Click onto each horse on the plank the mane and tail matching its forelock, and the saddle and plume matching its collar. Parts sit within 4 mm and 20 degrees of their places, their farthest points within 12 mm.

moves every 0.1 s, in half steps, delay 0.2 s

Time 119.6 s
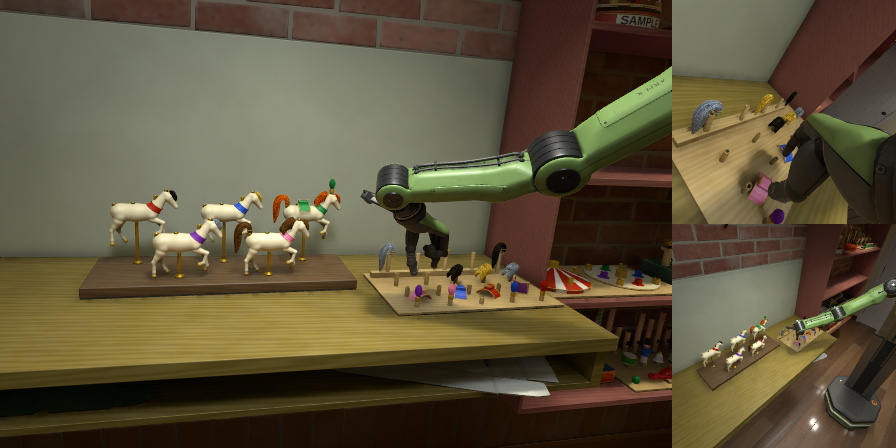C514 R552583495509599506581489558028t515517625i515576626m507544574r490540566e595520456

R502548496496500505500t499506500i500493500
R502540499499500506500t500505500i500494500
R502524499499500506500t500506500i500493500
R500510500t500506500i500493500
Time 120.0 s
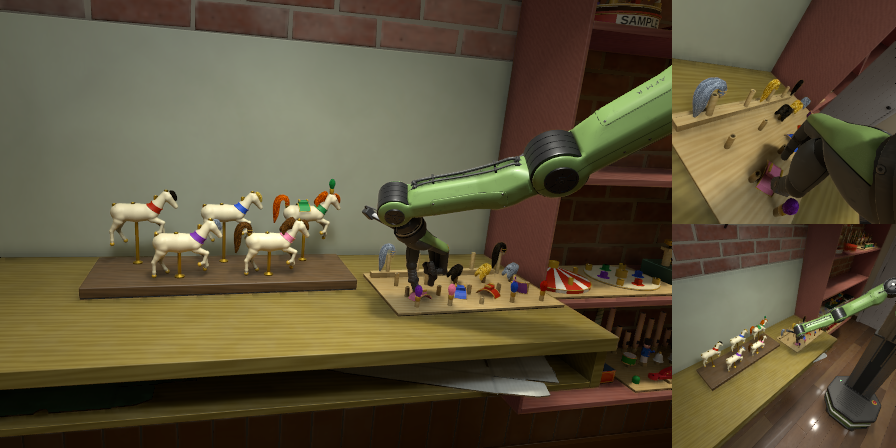C514 R553592494507600504581492557016t515525625i515569626m507544574r490540566e593520453

R500502500t500505500i501493500
Rt500506500i501493500
Rt500506499i500498499
Rt500504499i500495499
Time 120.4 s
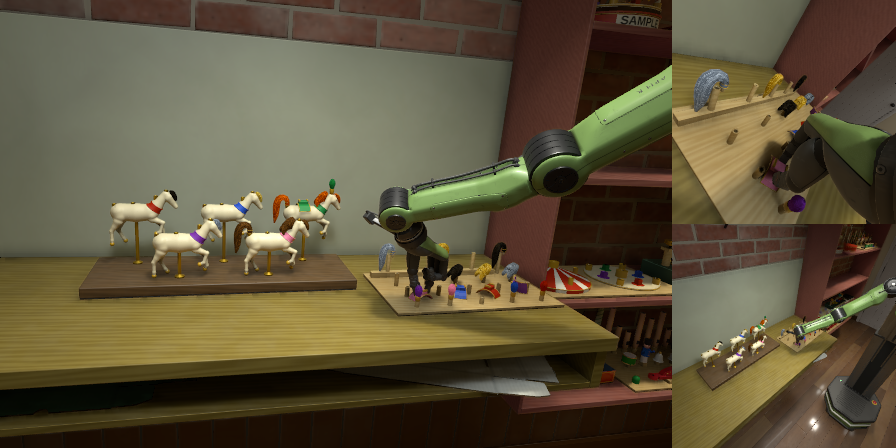C514 R553596494505600503582494557006t515532625i515561626m507544574r490540566e592520452

Rt501508497i502490497m500500499r500500499
Rt501512496i502485495m500500497r500500497
R500492500501500497500t502514495i503484494
R500480500i502486495m500500497r500500497
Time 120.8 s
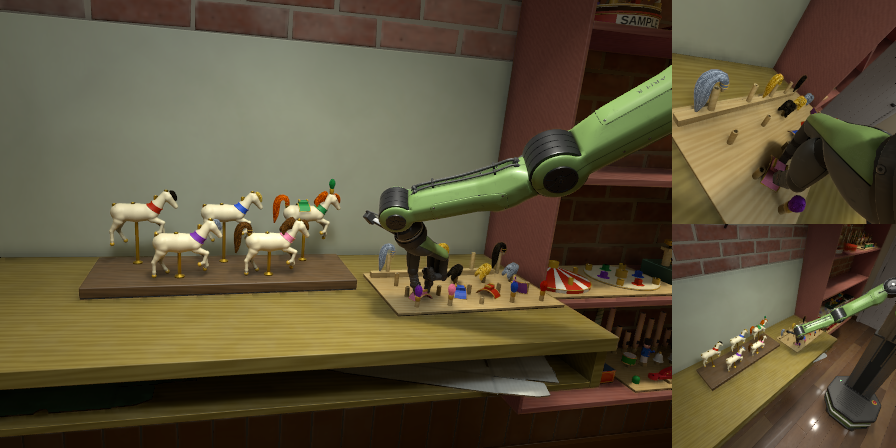C514 R553596494505600503582494557004t515533625i516560626m507544574r490540566e592520452

R500468500502500496500m500500497r500500497
R497458499504498495500m500500497
R490436504501492494500t501514496m500500497r500500497
R481416511500484496500
